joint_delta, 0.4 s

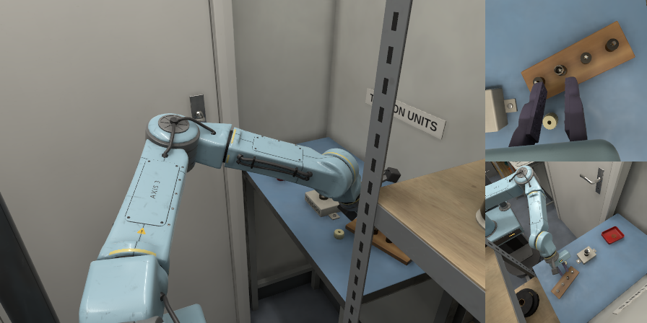R joints -75 78 -76 104 94 48 126, 615 276 78, 62 1 -78, 2 -100 0, 23. Torso joints 525. Camera 126 -249 609, 28 83 -49, 94 -35 -5

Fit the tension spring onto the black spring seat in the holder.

R515517510477512494505500
